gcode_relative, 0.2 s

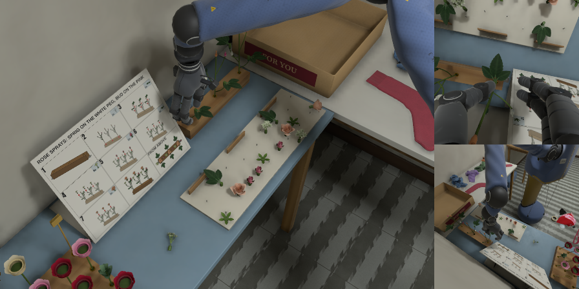R 476 -969 162, 1 -5 -100, 76 65 -2, 44, tips 0 -34 176, 15 32 178, -15 32 178. Base. Camera 730 -60 1183, -22 -58 -78, -94 35 0

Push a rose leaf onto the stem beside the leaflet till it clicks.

G91 G1 X0.6 Y0.3 Z-0.2 A0.0 B0.0 C0.0 S43.9
